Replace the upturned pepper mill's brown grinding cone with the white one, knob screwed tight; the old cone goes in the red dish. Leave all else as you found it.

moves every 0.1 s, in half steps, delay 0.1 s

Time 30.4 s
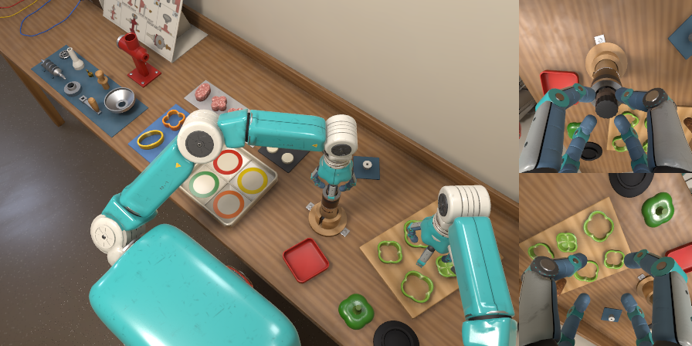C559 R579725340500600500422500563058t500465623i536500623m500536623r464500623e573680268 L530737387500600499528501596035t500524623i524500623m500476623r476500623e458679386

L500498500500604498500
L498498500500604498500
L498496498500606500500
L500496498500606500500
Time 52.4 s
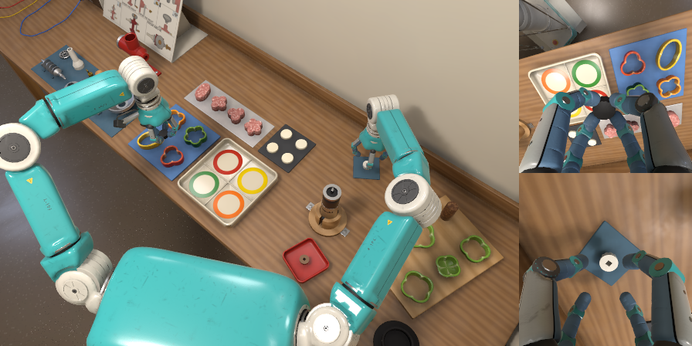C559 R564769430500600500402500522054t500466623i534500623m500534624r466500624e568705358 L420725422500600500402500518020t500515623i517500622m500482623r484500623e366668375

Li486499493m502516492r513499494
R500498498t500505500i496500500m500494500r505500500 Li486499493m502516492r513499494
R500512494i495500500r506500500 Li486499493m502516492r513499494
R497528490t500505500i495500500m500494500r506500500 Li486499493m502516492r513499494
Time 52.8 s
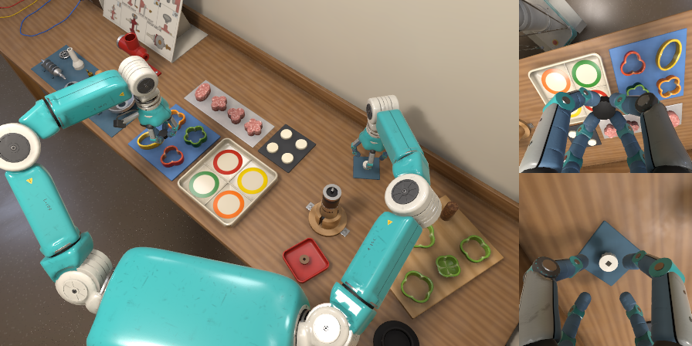C559 R564769430500600500402500521052t500467623i533500623m500533624r467500624e568705358 L420725422500600500402500518020t500515623i517500622m500482623r484500623e366668375

R497530492t500505500i495500500m500494500r506500500 Li486499493m502516492r513499494
R500526496t500505500i495500500m500493500r506500500 Li486499493m502516492r513499494
R500524496t500505500i495500500m500493500r506500500 Li486499493m502516492r513499494
R498522496t500505500i495500500m500493500r506500500 Li486499493m502516492r513499494
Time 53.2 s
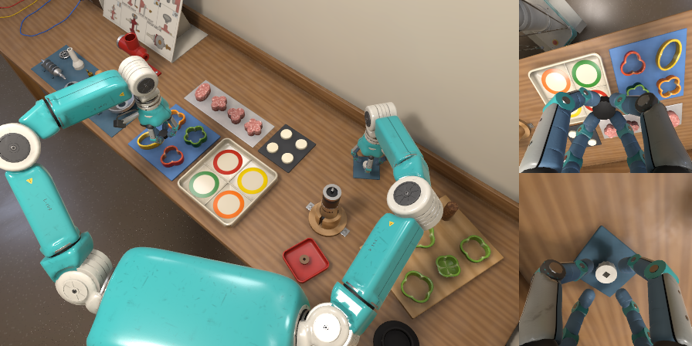C559 R564776429500600500402500522038t500474623i527500623m500525624r474500624e570707358 L420725422500600500402500518020t500515623i517500622m500482623r484500623e366668375

R498512498t500505500i495500500m500493499r506500499 Li486499493m502516492r513499494
Rt500505500i495500500m500493499r506500499 Li486499493m502516492r513499494
Rt500505500i495500500m500494500r506500500 Li486499493m502516492r513499494
Ri495500500m500499500r505500500 Li486499493m502516492r513499494
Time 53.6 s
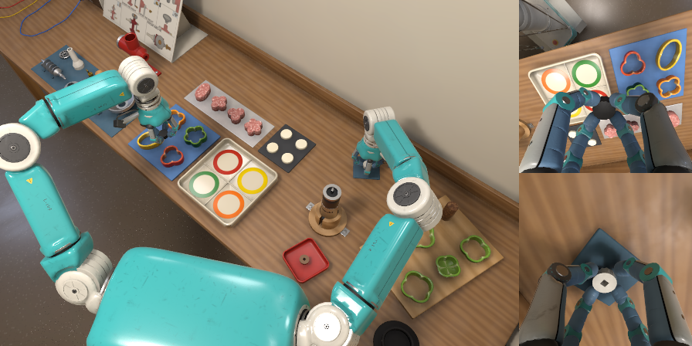C559 R563779429500600500402500522024t500480623i521500623m500518623r481500623e570709358 L420725422500600500402500518020t500515623i517500622m500482623r484500623e366668375

R500494498t500500499i495500500r499500500 Li486499493m502516492r513499494
R502478498t500500499i494500500r499500499 Li486499493m502516492r513499494
R500458500t500506498i495500498m500491497r508500497e494478498 Li486499493m502516492r513499494
R500436500t500510496i491500495m500486494r514500494e490468499 Li486499493m502516492r513499494
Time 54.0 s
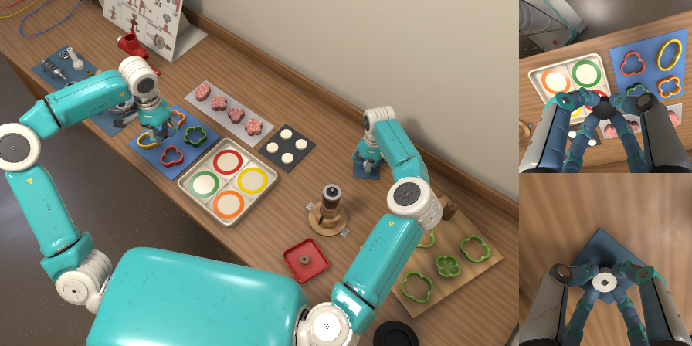C559 R563778429500600500402500521024t500480623i517500624m500518624r481500624e570708358 L420725422500600500402500518020t500515623i517500622m500482623r484500623e366668375

R500418498i491500494m500486494r515500494 Li486499493m502516492r513499494
R502402498i490500495 Li486499493m502516492r513499494
R500392500 Li486499493m502516492r513499494
R496388496498500500500m499487494e478462498 Li486499493m502516492r513499494
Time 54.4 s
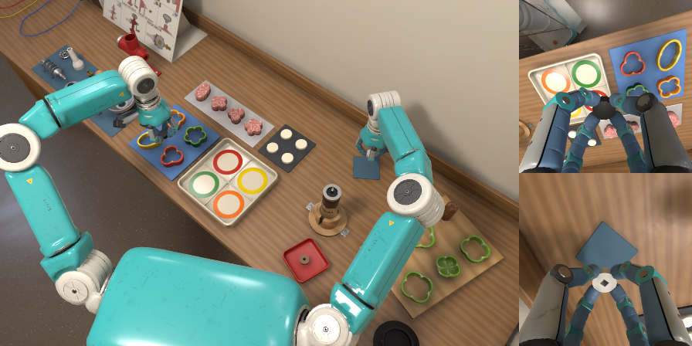C559 R564761429500600500402500521021t500482623i517500623m500516624r483500623e568701357 L420725422500600500402500518020t500515623i517500622m500482623r484500623e366668375

R491388491m499487494e476458496 Li486499493m502516492r513499494
R482396475500502500500e488450481 Li486499493m502516492r513499494
R469406458500506500500e501446464 Li486499493m502516492r513499494
R457428441500520500500e514446451 Li486499493m502516492r513499494
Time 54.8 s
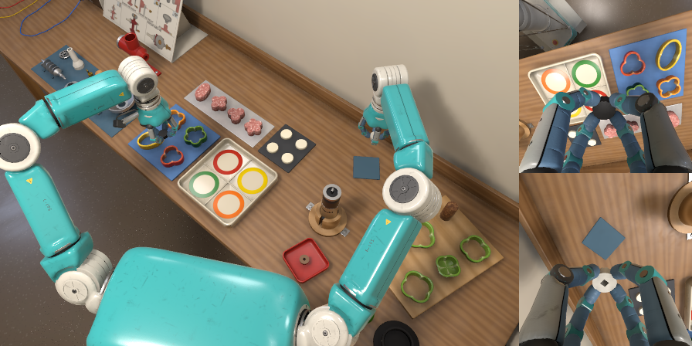C559 R561738426500600500402500522021t500482623i517500623m500516624r483500623e564691354 L420725422500600500402500518020t500515623i517500622m500482623r484500623e366668375

R446452430500532500500e522452442 Li486499493m502516492r513499494
R440474420500536500500e525458438 Li486499493m502516492r513499494
R435488415500534500500t500510496i489500494m499486493r514500493e523464438 Li486499493m502516492r513499494
R433494413500532500500i487500493m499484492r516500492e520470442 Li486499493m502516492r513499494
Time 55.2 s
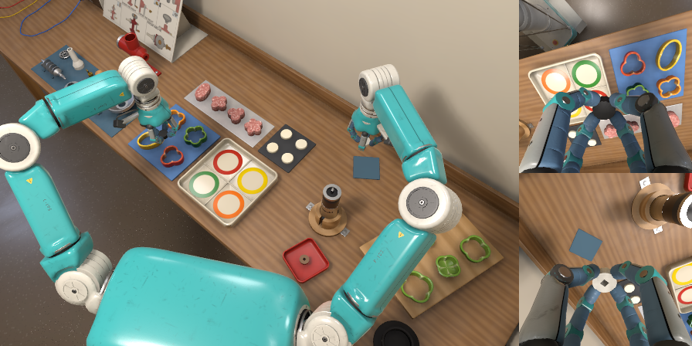C559 R550727412500600500409500541021t500482623i517500623m500516624r483500623e569680342 L420725422500600500402500518020t500515623i517500622m500482623r484500623e366668375

R431498411498532502500t500512495i486500493m499483491r517500491e514474447 Li486499493m502516492r513499494
R437502419498530502500m499483492e509478455 Li486499493m502516492r513499494
R448506430500528500500m499483492 Li486499493m502516492r513499494
R464514453500518500500m498483492r517500492 Li486499493m502516492r513499494
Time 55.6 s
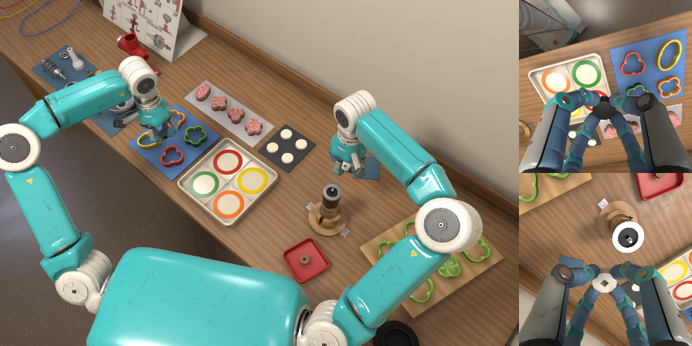C559 R536727393500600500421500561020t500482623i516500623m500516624r483500623e572674330 L420725422500600500402500518020t500515623i517500622m500482623r484500623e366668375

R480518473t500508496i491500496m498487494r512500495 Li486499493m502516492r513499494
R493512491498502502500m498487494 Li486499493m502516492r513499494
Rm498487494r513500494 Li486499493m502516492r513499494
R500498498m498488494 Li486499493m502516492r513499494
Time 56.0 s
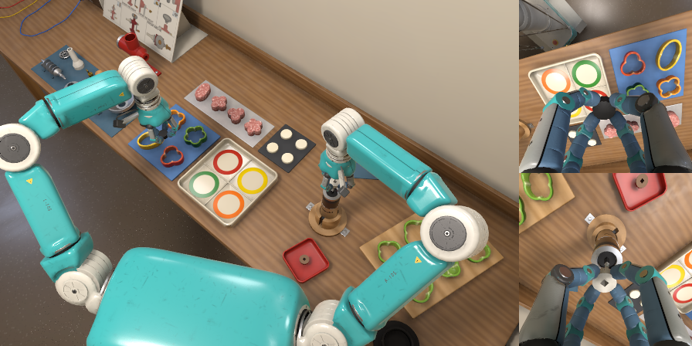C559 R531731386500600499426500568020t500482623i517500623m500516624r482500624e573673328 L420725422500600500402500518020t500515623i517500622m500482623r484500623e366668375

Rm498488494 Li486499493m502516492r513499494
Rm498487494 Li486499493m502516492r513499494
R498502498m498487494 Li486499493m502516492r513499494
R496506498502498498500m498487494 Li486499493m502516492r513499494
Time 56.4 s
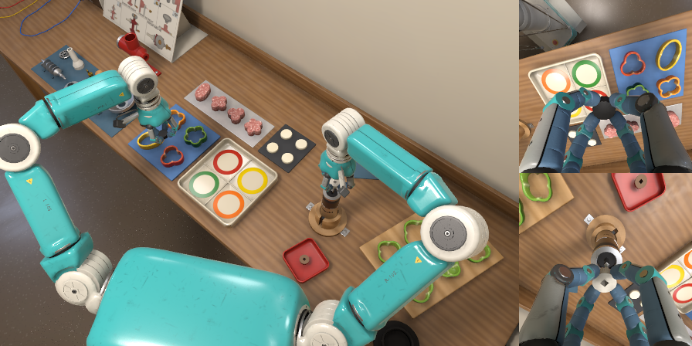C559 R531731386499600499427500568020t500482623i517500623m500516624r482500624e573674328 L420725422500600500402500518020t500515623i517500622m500482623r484500623e366668375

R496506496502496498500m498487494r514500494 Li486499493m502516492r513499494
R498506496500496500500m498487494 Lm502516492r513499494
R498506496i491500496m498487494 Lm502516492r513499494
R498508498m498487494 Lm502516492r513499494
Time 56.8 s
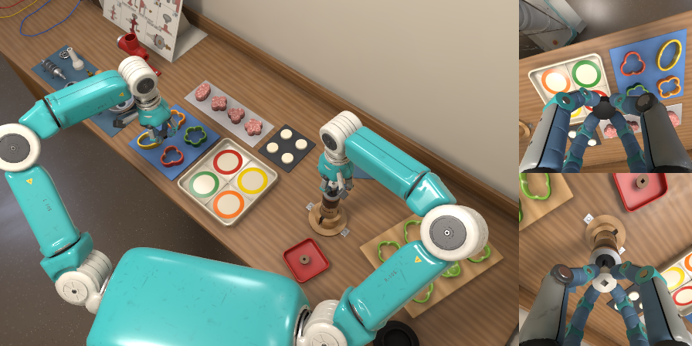C559 R531733386500600500425500566020t500482623i517500623m500516624r483500624e573674328 L420725422500600500402500518020t500515623i517500622m500482623r484500623e366668375

R498508498m498487494 Lm502516492r513499494
R500508498m498488494 Lm502516492r513499494
R500506498m497488494 Lm502516492r513499494
R500506498m497488494 Lm502516492r513499494
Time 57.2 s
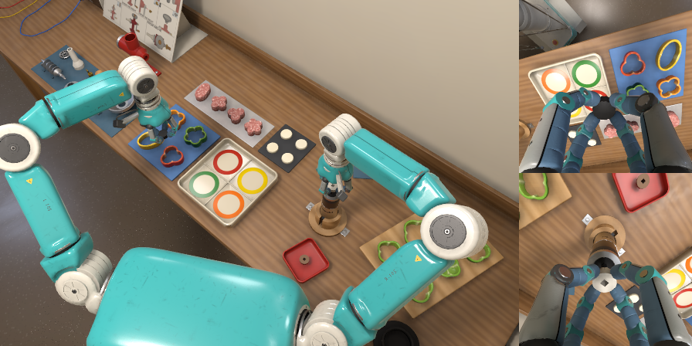C559 R530735386500600500425500566020t500482623i517500623m500516624r483500624e574675328 L420725422500600500402500518020t500515623i517500622m500482623r484500623e366668375

R500508498m497487494r514500493 Lm502516492r513499494
R500508498i492500496m497487494 Lm502516492r513499494
R500508498m497488494 Lm502516492r513499494
R500508498m497488494 Lm502516492r513499494
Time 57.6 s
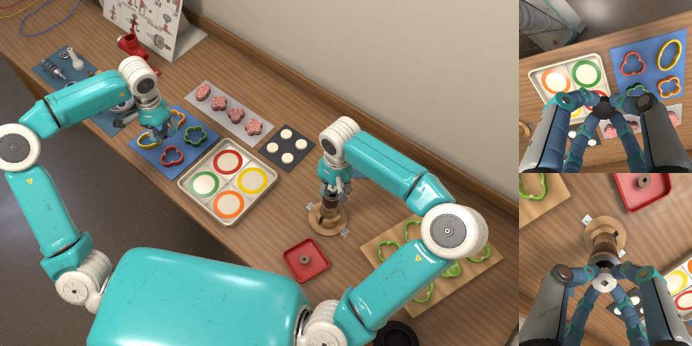C559 R530737386500600500425500566020t500482623i517500623m500516624r483500623e574675329 L420725422500600500402500518020t500515623i517500622m500482623r484500623e366668375

R500506498m497488494 Lm502516492r513499494
R500506498m497488494e498496500 Lm502516492r513499494
R500508498m497488494 Lm502516492r513499494
R498506498m497488494 Lm502516492r513499494
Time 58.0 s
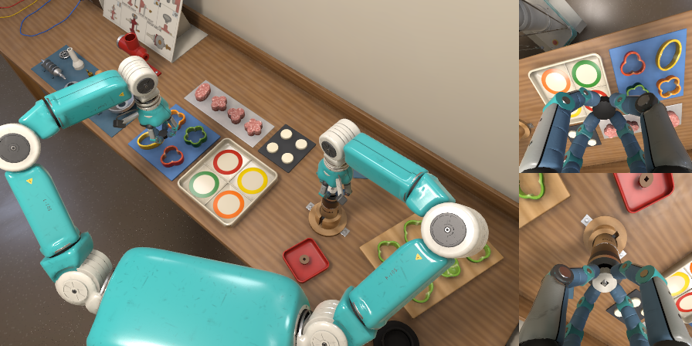C559 R531740386500600500425500566020t500482623i517500623m500516623r483500623e574675329 L420725422500600500402500518020t500515623i517500622m500482623r484500623e366668375

R500508498m497488494 Lm502516492r513499494
R500506498m497488494 Lm502516492r513499494
R500496498t499509496i491500496m497487494 Lm502516492r513499494
Ri490500496m497486494 Lm502516492r513499494
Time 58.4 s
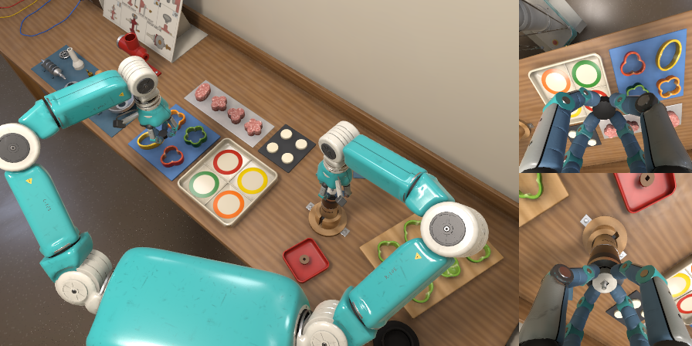C559 R530741386500600500425500566020t500482623i517500623m500516623r483500623e574675330 L420725422500600500402500518020t500515623i517500622m500482623r484500623e366668375

Rt499510496m497486494r515500493 Lm502516492r513499494
Rm497486494 Lm502516492r513499494
Rm497486494 Lm502516492r513499494
Rm497486494 Lm502516492r513499494
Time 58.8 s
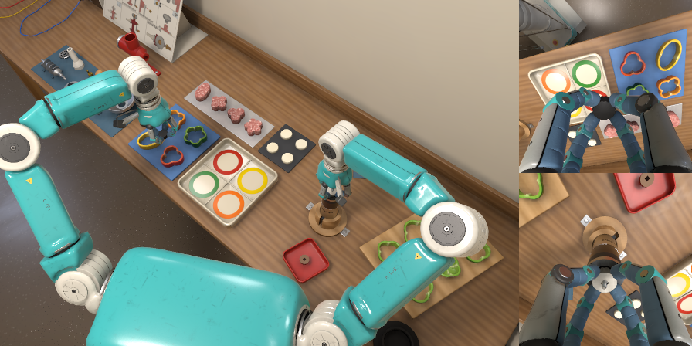C559 R530741386500600500425500566020t500482623i517500623m500516624r483500623e574675330 L420725422500600500402500518020t500515623i517500622m500482623r484500623e366668375

Rt500507497i492500497m498490496r512500495 Lm502516492r513499494
R500498498t500502499i497500499m499496499r504500499 Lm502516492r513499494
Rt500499500i501500500m500501500r499500500 Lm502516492
Rt500498500i502500500m500502500r498500500 Lm502516492
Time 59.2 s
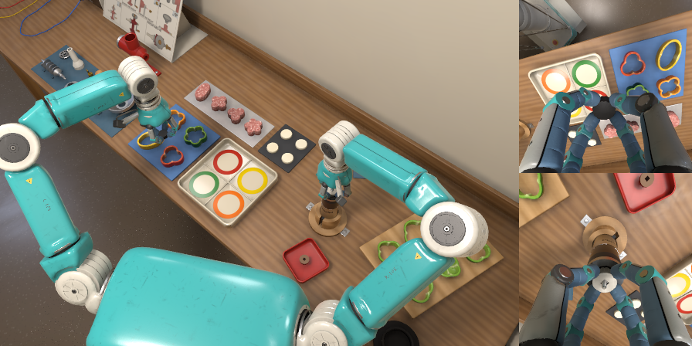C559 R530741386500600500425500566021t500482624i517500623m500516624r482500624e574675330 L420725422500600500402500518020t500515623i517500622m500482623r484500623e366668375

Rt500497500i503500500m500503500r497500500 Lm502516492
Rt500496500i504500500m500504500r496500500 Lm502516492
Rm500504500 Lm502516492
Rt500499500m500504500 Lm502516492
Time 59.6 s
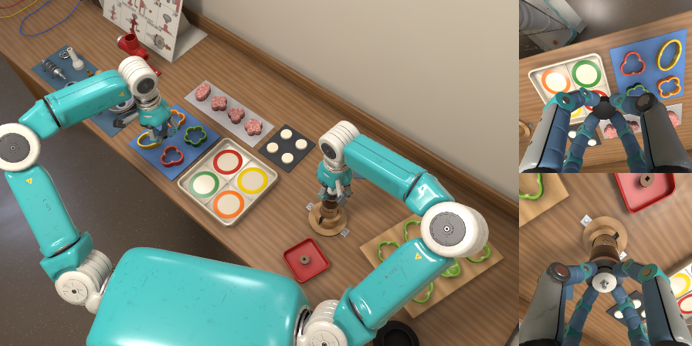C559 R530741386500600500425500566028t500478624i521500623m500519624r479500624e574675329 L420725422500600500402500518020t500515623i517500622m500482623r484500623e366668375

Rm500504500 Lm502516492
Rr499500500 Lm502516492
R500496498t500497500i503500500m500505500r496500500 Lm502516492
R500482498t500496500i504500500m500505500r494500500 Lm502516492
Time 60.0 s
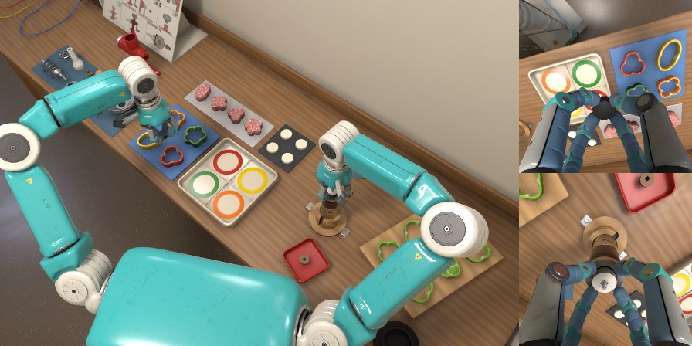C559 R530741386500600500425500566032t500477624i522500623m500523624r478500624e574675330 L420725422500600500402500518020t500515623i517500622m500482623r484500623e366668375

R500464500m500503500r496500500 Lm502516492
R506444502 Lm502516492
R518436505 Lm503516492
R547448512i501500500 Lm503516492
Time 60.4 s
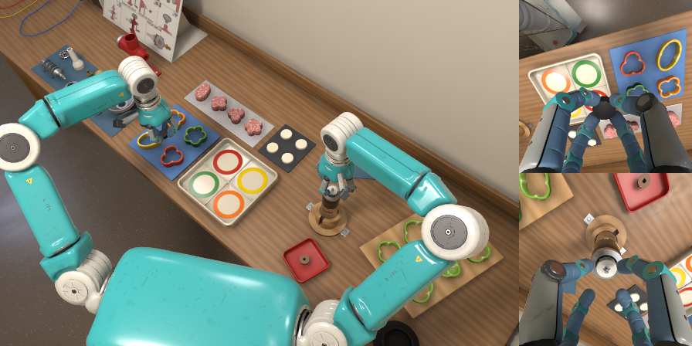C559 R532732386500600500425500566040t500473624i526500623m500526624r473500624e574674328 L420725422500600500402500518020t500515623i517500622m500482623r484500623e366668375

R572466520e513506487 Lm503516492
R576482522 Lm503516492
R566488519 Lm503516492
R547490512 Lm503516492
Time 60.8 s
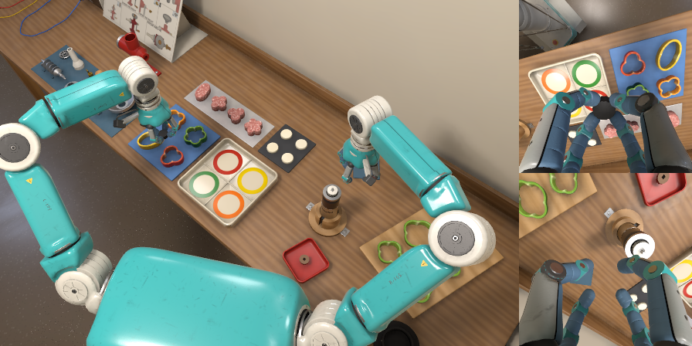C559 R546726391499600500425500566040t500473624i527500623m500526624r473500624e576675326 L420725422500600500402500518020t500515623i517500622m500482623r484500623e366668375

R533494507 Lm503516492
R516496503 Lm503516492
R504496500 Lm503516492
Lm503516492
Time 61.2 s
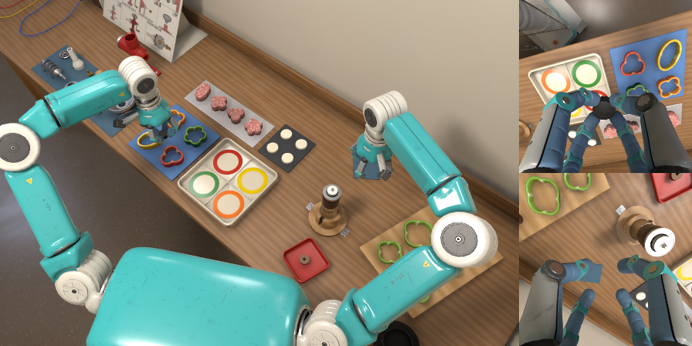C559 R552725393500600500425500566040t500473624i527500623m500526624r473500624e578677326 L420725422500600500402500518020t500515623i517500622m500482623r484500623e366668375

Lm503516492
Lm503516492 B500500499
Lm503516492 B500500492
Lm503516492 B500500479
R502498496 Lm503516492 B500500463
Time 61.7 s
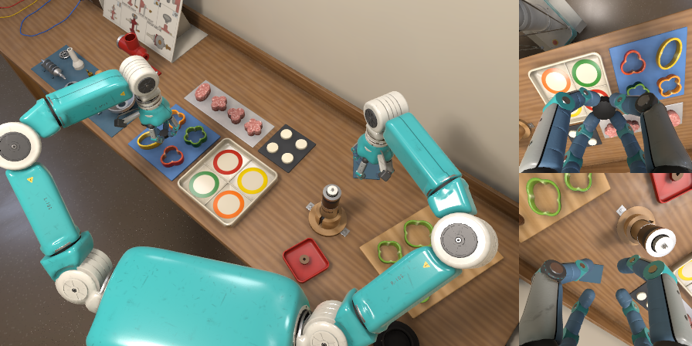C559 R553725392500600500426500567040t500473624i527500623m500526624r473500624e578677325 L422725423500600500402500520020t500515623i517500622m500482623r484500623e366668375

L502496496m503516492 B500499451
R502498498 L504498500m503516492 B500497441
Lm503516492 B500495434
Lm503516492 B500494430
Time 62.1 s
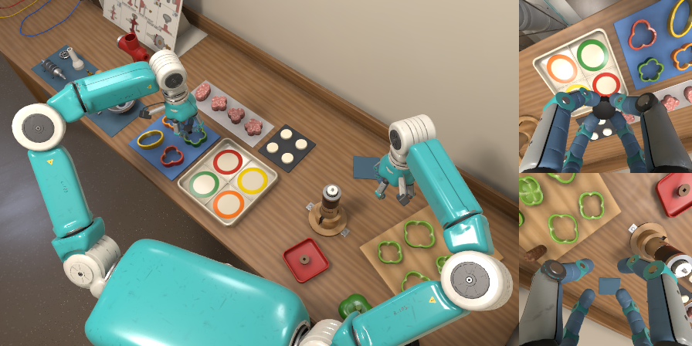C559 R565725375500600500437500578040t500473624i527500623m500526624r473500624e579677308 L440725427500600500406500535020t500515623i517500622m500482623r484500623e376668387

R500498498 Lm503516492 B500491432
Lm503516492 B500489436
Lm503516492 B500487444
Lm503516492 B499484455
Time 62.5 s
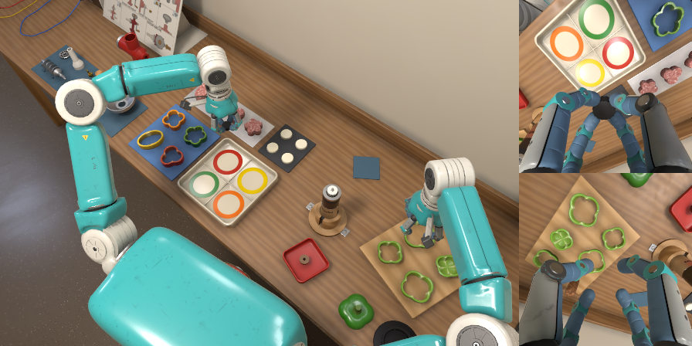C559 R576725351500600500455500589040t500473624i527500623m500526624r473500624e576677282 L465725428500600500416500553020t500515623i517500622m500482623r484500623e395668403

Lm503516492 B498482469
Lm503516492 B498481481
R498496498 L496496496m503516492
R498496498 Lm503516492
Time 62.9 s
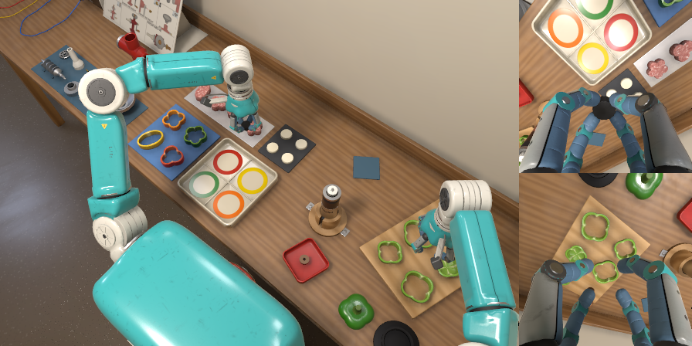C559 R580725342500600500462500593040t500473624i527500623m500526624r473500624e573677271 L475725428500600500420500560020t500515623i517500622m500482623r484500623e405668409

Lm503516492
Lm503516492
R500498500 Lm503516492
Lm503516492
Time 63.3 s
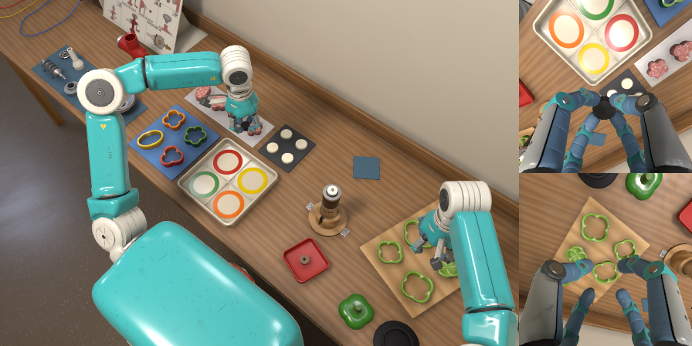C559 R579725342500600500462500593040t500473624i527500623m500526624r473500624e573677270 L475725427500600500420500560020t500515623i517500622m500482623r484500623e405668409

Lm503516492
Lm503516492
Lm503516492
Lm503516492
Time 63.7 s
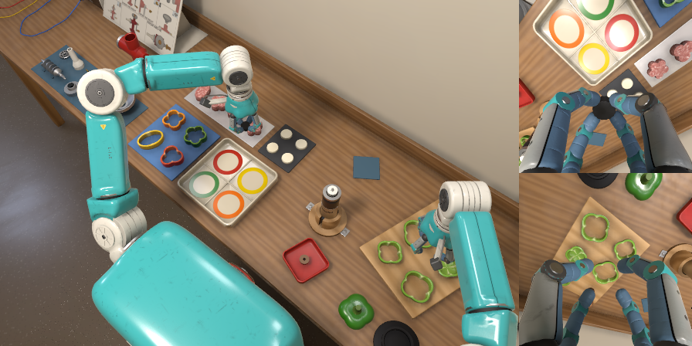C559 R579725342500600500462500593040t500473624i527500623m500526624r473500624e573677270 L475725427500600500420500560020t500515623i517500622m500482623r484500623e405668409

L502496494m503516492 B500500500
L515496485m503516492
L534498473500498500500m503516492
L551498460m503516492
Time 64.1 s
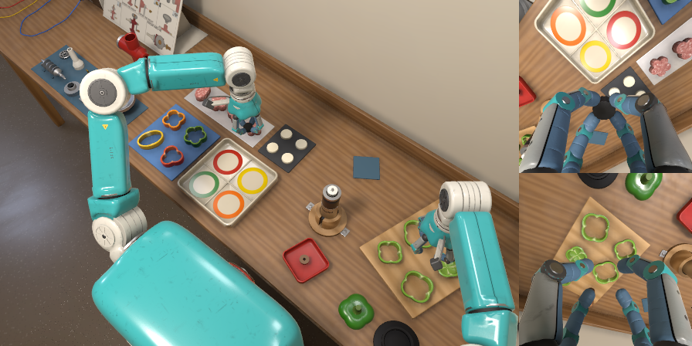C559 R579725342500600500463500593040t500473624i527500623m500526624r473500624e573677270 L478725426500600500420500560020t500515623i517500622m500482623r484500623e407667409

L564496449500496500500m503516492
L576496440m503516492
L579496438500496498500m503516492
R498498500 L581496435m503516492
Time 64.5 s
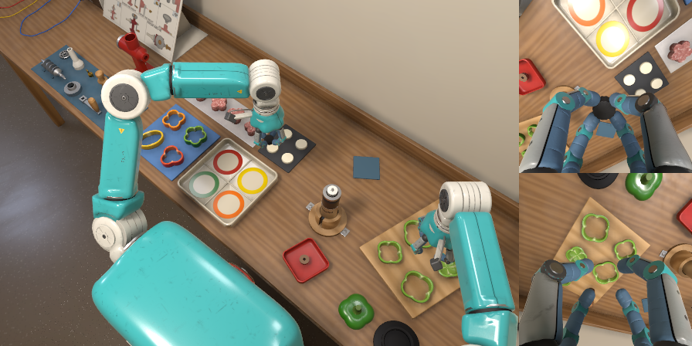C559 R579725342500600500463500593040t500473624i527500623m500526624r473500624e573677270 L493725414500600500419499558020t500515623i517500622m500482623r484500623e420666405

L581498435500496500500m503516492
L581498435500496500500m503516492
L581496437500496498500m503516492
L581496435m503516492
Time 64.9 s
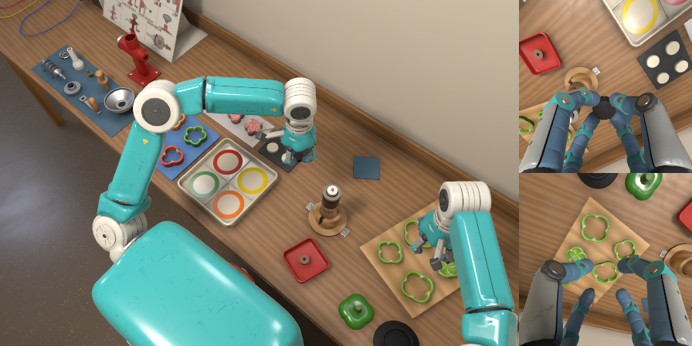C559 R579725342500600500463500593040t500473624i527500623m500526624r473500624e573677270 L511724401500600500417499556020t500515623i517500622m500482623r484500623e437667397

L576500440500496500500m503516492
L566510447m503516492
L551520460500498498500m503516492
L528526478m503516492
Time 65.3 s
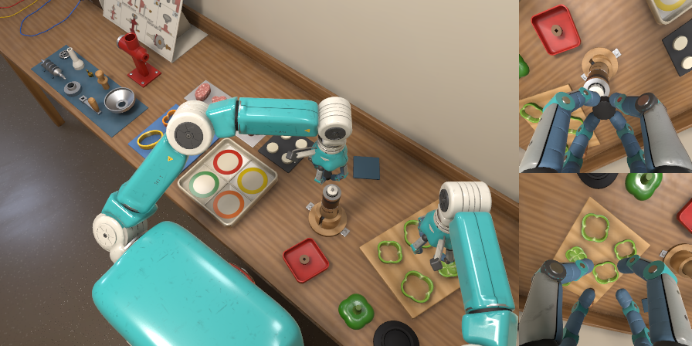C559 R579725342500600500463500593040t500473624i527500623m500526624r473500624e573677270 L527726389500600501416499554020t500515623i517500622m500482623r484500623e454673388

L509524491m503516492
L500514498m503516492
L498502498500500500500m503516492
Lm503516492
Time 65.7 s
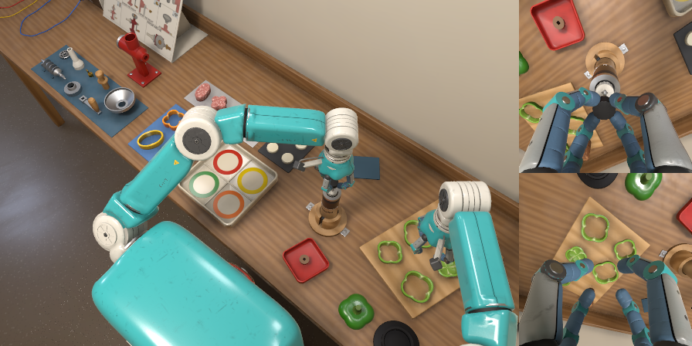C559 R579725342500600500463500593040t500473624i527500623m500526624r473500624e573677270 L530731387500600500416500554020t500515623i517500622m500482623r484500623e458676386

Lm503516492
L498498498i485500492m503516491
L500502500m503516491
L500506500m503516492
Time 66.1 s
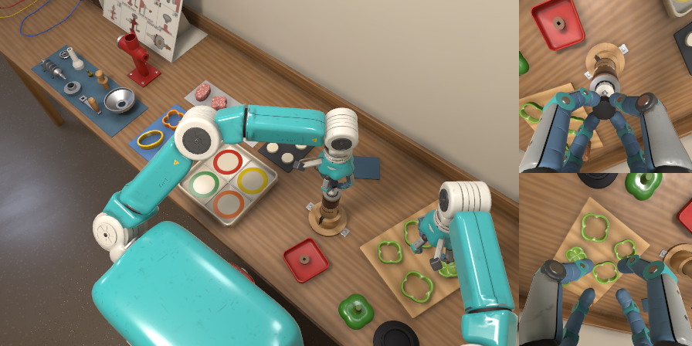C559 R579725342500600500463500593040t500473624i527500623m500526624r473500624e573677270 L530731387500600500415500553020t500515623i517500622m500482622r484500623e458676386

L502510500i486500493m503515492
L502510500m503515492
L500508500m503515492
L500508500m503515493
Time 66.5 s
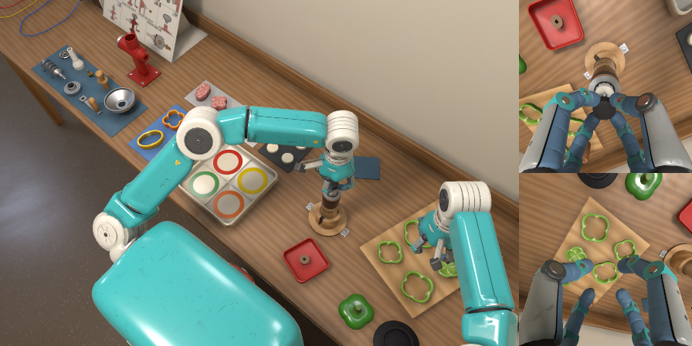C559 R579725342500600500463500593040t500473624i527500623m500526624r473500624e573677270 L530733387500600500416500553020t500515623i517500622m500482622r484500623e458677387

L500508500m502515493
L500506498m502515493
L498506498m502516492
L498506498m502516492
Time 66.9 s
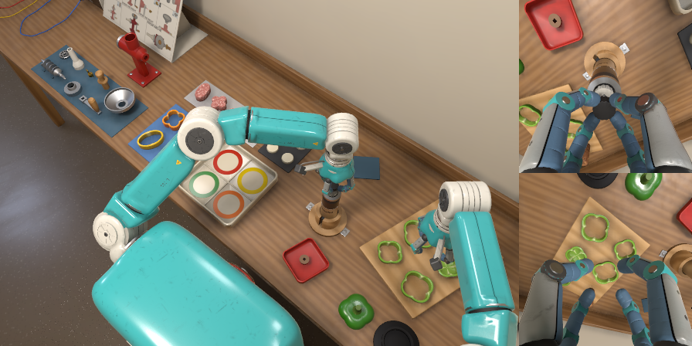C559 R579725342500600500463500593040t500473624i527500623m500526624r473500624e573677270 L531735387500600500415500553020t500515623i517500622m500482622r484500623e458678387

L500504498498500500500m502516492
L500504498m502515492
L500506498500500500500m502515492
L498504500m502516492
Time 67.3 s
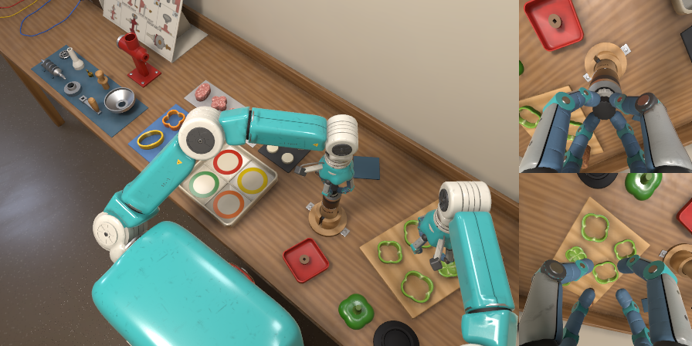C559 R579725342500600500463500593040t500473624i527500623m500526624r473500624e573677270 L531737387500600499415500553020t500515623i517500622m500482622r484500623e459678388

L498496498m502515492
Lm502515493
Lm502515492
Lm502515492
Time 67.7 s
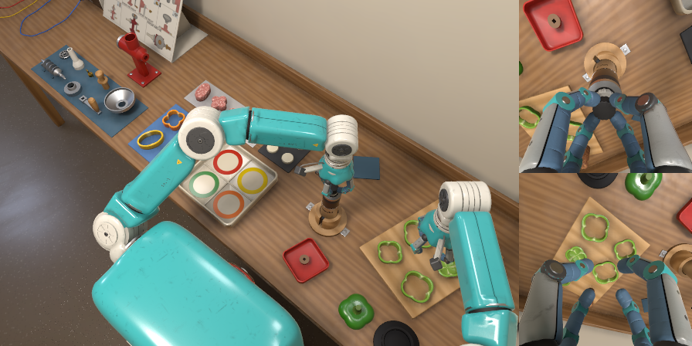C559 R579725342500600500463500593040t500473624i527500623m500526624r473500624e573677270 L531737387500600500415500553020t500515623i517500622m500482622r484500623e459678388

Lm502515492
Lm502515492
Lt501490495m502516492r514500493
L500498500500532500500t501487493i483500491m503519490r518500490
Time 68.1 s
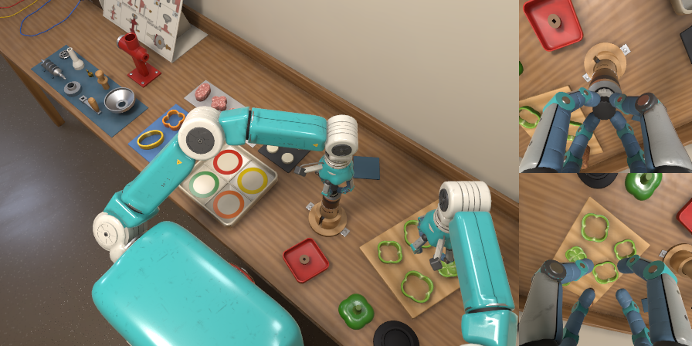C559 R579725342500600500463500593040t500473624i527500623m500526624r473500624e573677270 L530737387500600500415500553020t500515623i517500622m500482622r484500623e459678388

L500498500500574500500i482500490m503520489
L498498500500598500500m503520489
L498498498500604500500m502520490
L498498498500604500500m502520490
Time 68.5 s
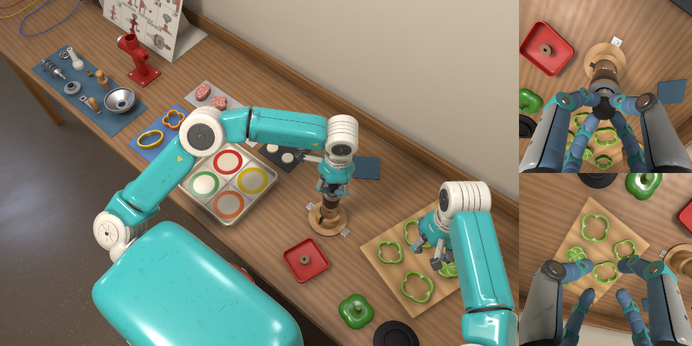C559 R579725342500600500463500593040t500473624i527500623m500526624r473500624e573677270 L531737387500600500457500590020t500515623i517500622m500482622r484500623e459680390

L498498500500604498500m502520490
L498498500500604498500m502520489
L498498500500604500500m502520489
L498498498500604500500m502520489
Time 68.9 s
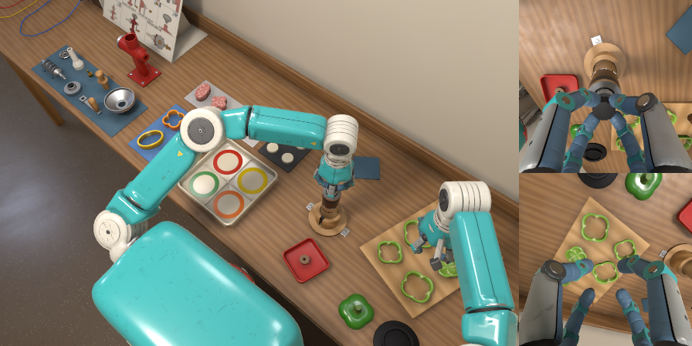C559 R579725342500600500463500593040t500473624i527500623m500526624r473500624e573677270 L531737387500600500533500594020t500515623i517500622m500482622r484500623e459684394

L498498498500606500500m502520489
L498498498500606500500m502520490
L498498498500604500500m502520490
L498498498500604500500m502520490
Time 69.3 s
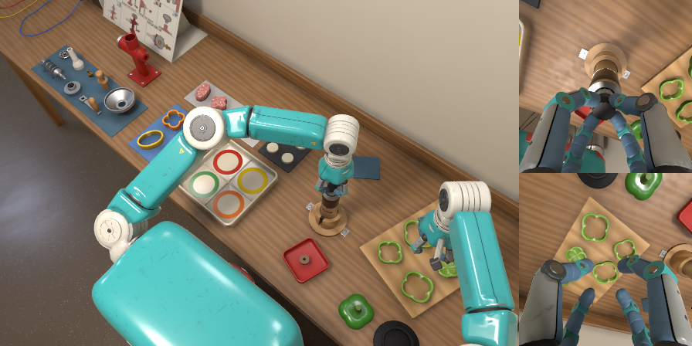C559 R579725342500600500463500593040t500473624i527500623m500526624r473500624e573677270 L531737387500600499591501542020t500515623i517500622m500482622r484500623e459688397

L498498500500604498500m502520489e501508508
L498498500500604498500m502520489
L498498500500604500500m502520489
L498498498500606500500m502520489
